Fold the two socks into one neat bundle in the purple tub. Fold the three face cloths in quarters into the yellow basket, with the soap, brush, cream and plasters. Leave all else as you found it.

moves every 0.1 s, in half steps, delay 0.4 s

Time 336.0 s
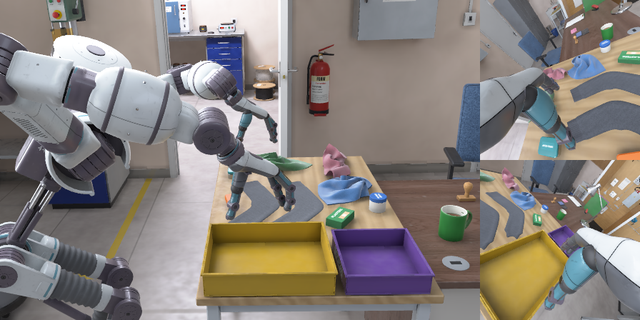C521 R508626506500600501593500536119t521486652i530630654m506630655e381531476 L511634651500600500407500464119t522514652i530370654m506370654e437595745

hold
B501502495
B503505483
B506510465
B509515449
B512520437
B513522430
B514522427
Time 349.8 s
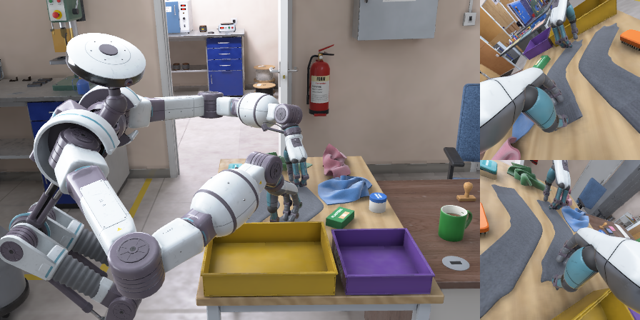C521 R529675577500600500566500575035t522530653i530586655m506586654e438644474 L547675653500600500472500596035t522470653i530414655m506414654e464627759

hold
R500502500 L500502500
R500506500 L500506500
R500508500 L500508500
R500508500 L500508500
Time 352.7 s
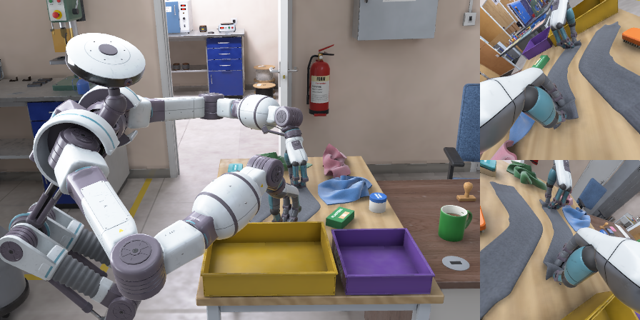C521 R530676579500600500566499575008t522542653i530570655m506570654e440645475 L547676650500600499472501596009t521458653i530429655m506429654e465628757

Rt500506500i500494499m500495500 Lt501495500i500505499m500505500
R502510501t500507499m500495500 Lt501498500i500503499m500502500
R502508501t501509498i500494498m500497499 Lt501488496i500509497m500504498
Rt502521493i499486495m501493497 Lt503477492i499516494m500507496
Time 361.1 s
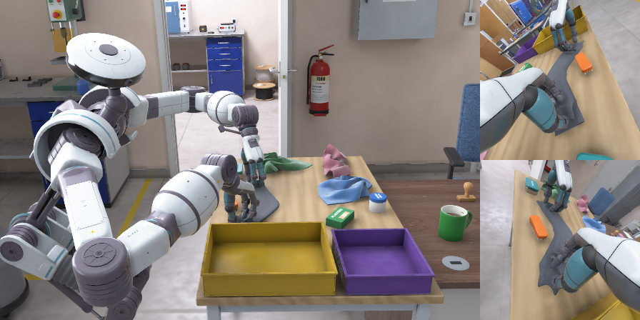C521 R496674582500600501560499580038t521529653i530587654m506587654e422640464 L507674654500600500465500594039t521472653i530412654m506413654e443624777

R496498494 L497500505
L497500505
hold
hold
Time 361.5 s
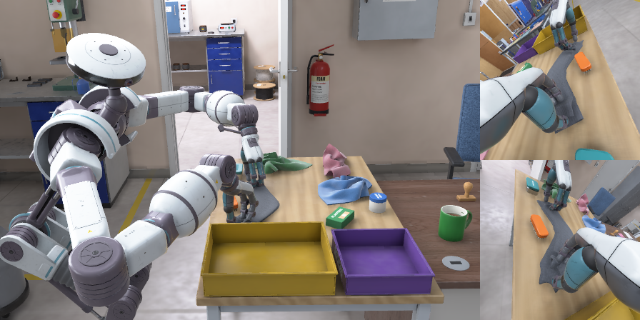C521 R495674581500600501560499580038t521529653i530587654m506587654e421639463 L507674656500600500465500594039t521472653i530412654m506413654e442624778

hold
R500502500 L501502498
R498508499 L500508500
R498514499 L500514500
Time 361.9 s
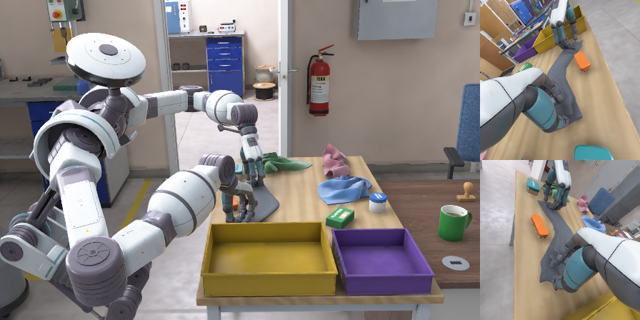C521 R494674580500600501560499580038t521529653i530587654m506587654e420638463 L506674657500600500465500594039t521472653i530412654m506413654e441624778

R500514500 L500514500
R500510500 L500510500
R500510500 L500508500
Ri500500501 L500508500i500500501
hold
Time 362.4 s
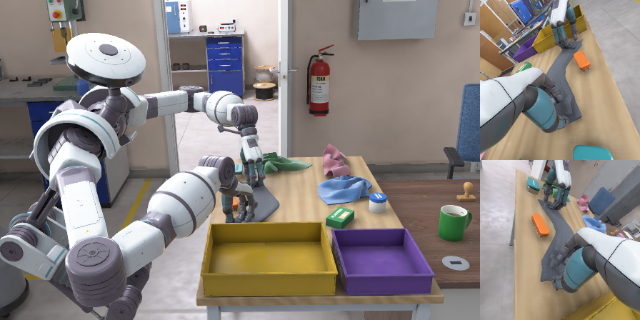C521 R494676580500600501560499580038t521529653i530588654m506587654e419639463 L506676656500600500465500594038t521472653i530413654m506413654e441625778

R501506498m500501501 Lt500499500m500499501
hold
hold
Rm500501500
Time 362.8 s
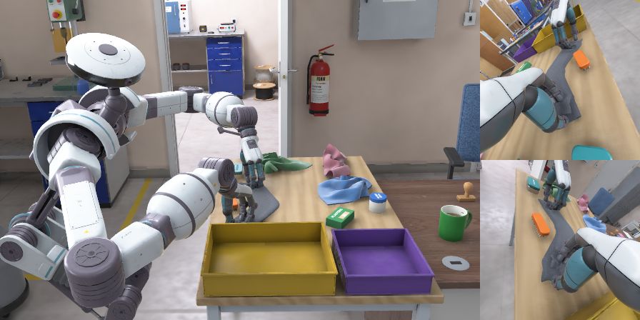C521 R494676580501600501560498580038t521529653i530587655m506586654e419639463 L506676656500600499465501594038t521472653i530413655m506413654e441625778

hold
Rm500502500
Li500499500
R502508501t500501500i500497500m500499500 Lt500498500i500503500m500502500
R504508502t500504500i500494500m500496500 L502508496t500495500i500506500m500505500
R504508505m500496500 L503508495i500505500
R504508505t500504501i500494500m500496501 L503508495t500496500i500506500m500505500
R504508505t500503500i500494499m500496500 L503508495t500496500i500506500m500505500
R504508505t500504500i500494500m500496500 L503508495t500496500i500506500
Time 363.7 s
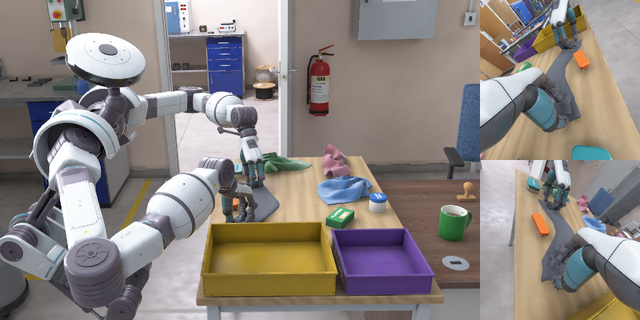C521 R494676581501600501560498580035t521530653i530585655m506586654e419639463 L506676656500600499465501594034t521469653i530415655m506415654e441625778

R506506505t500505500i500494500m500495500 L504508493t500496500i500506500m500505500
R505506507i500495500m500496500 L504508493t500496500i500506500m500505500
R505508507t500504500i500494500m500496500 L504508493t500496500i500506500
R504508505t500505500i500494500m500496500 L503508495t500495500i500506500m500504500
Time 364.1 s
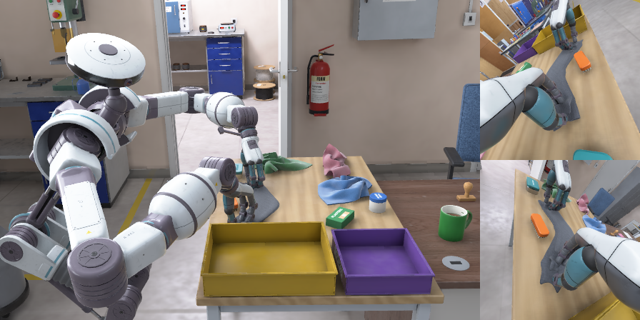C521 R495676582501600501560498580025t521534653i530580655m506580654e421640464 L507676655500600499465501594023t521465653i529421655m506421654e442626777

R504508505t500505500i500495500m500496501 L503508495t500495500i500507500m500504501
R504508505t500505500i500494500m500496501 L503508495t500495500i500507500m500504501
R504508505t500505500i500494500m500496501 L503508495t500495500i500508499m500505500
R504508505t500505500i500494500m500495500 L503508495t500494500i501508499m500505500
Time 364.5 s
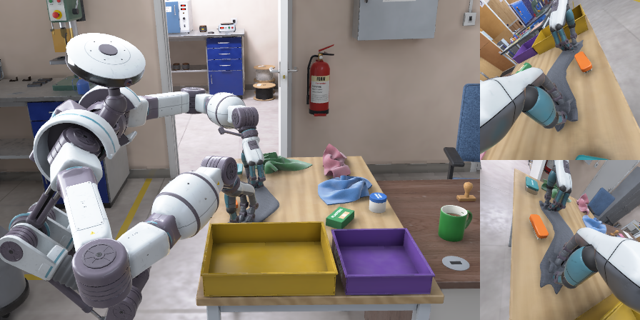C521 R496676583501600501560499580012t521540653i530572655m506574654e423641465 L507676653500600499465501594011t522460653i529429655m506427654e444626776

R504508505t500506500i500493499m500495500 L503508495t500493499i500503499m500505500
R503508504t500506500i500494499m500495500 Lt500497499m500505500
Rt500507499m500495500 L501508498i500500499m500506499
Rt500503499i500499500m500495500 Lt501489497i500506498m500502498
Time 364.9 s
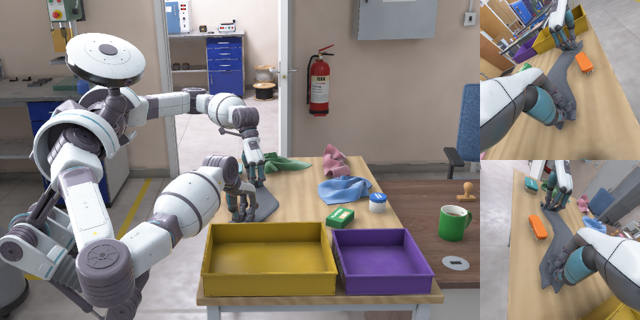C521 R497676584501600501560499580002t522545654i530567655m506569655e424642466 L508676652500600499465501594004t521458654i530434655m506432655e445626775

Rt501516495i499490496m500496498 Lt502478494i500513496m500504497
Rt502526490i499483493m500493496 Lt503468488i499519492m501507495
Rt504534487i499478491m501491495 Lt503468487i498520491m501508496
Rt504531487 Lt503468487m501508496
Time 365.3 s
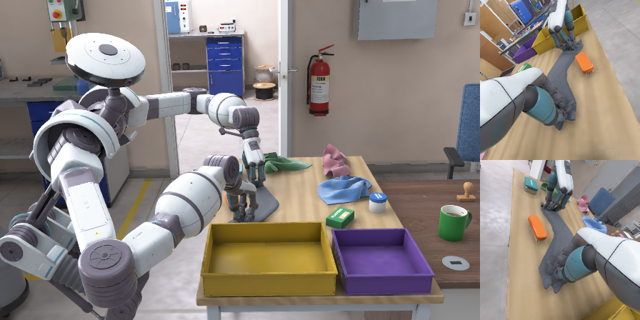C521 R497676584501600501560499580000t521546655i530564655m506563655e425642466 L508676651500600500465500594002t521458654i530435655m506436655e446626775

hold
L500506500i493516493
R502500501
R502496501 Li491513494
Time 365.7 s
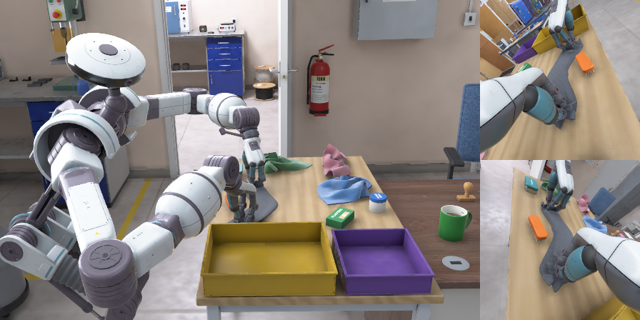C521 R497676584500600501560499580000t520550653i529559654m506563654e425642466 L508676652500600500465500594000t522455654i536439654m506436654e446626775

R504492502
R504482505 Li494515493
R507474508 Li501519491
R510468512497498501500
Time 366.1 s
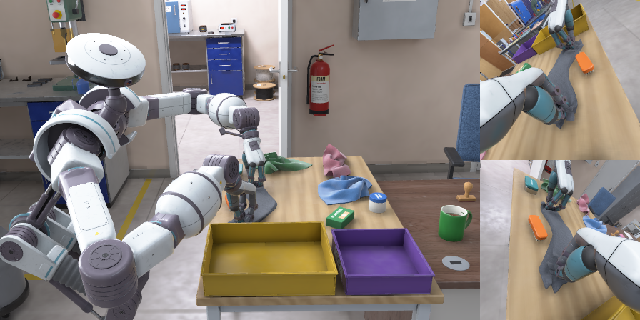C521 R497675585500600501560499580000t520550653i528560654m506563654e425642466 L508676652500600500465500594000t521454654i535440654m506437653e446626775

R511468514495494504500 Li496517492
R511468519492490507500
R513470522489488508500
R516472526487488507500
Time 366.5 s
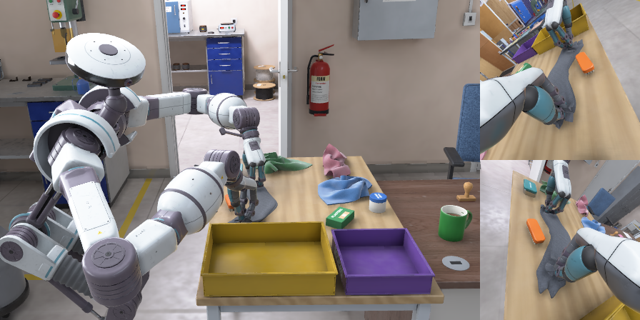C521 R498671586500600500560500580000t520550653i528560654m506563654e429642468 L508676652500600500465500594000t518454653i528438654m506436653e446626775

R517474529487488507500
R517476529487488507500
R513480527490490506500
R511486522493492505500
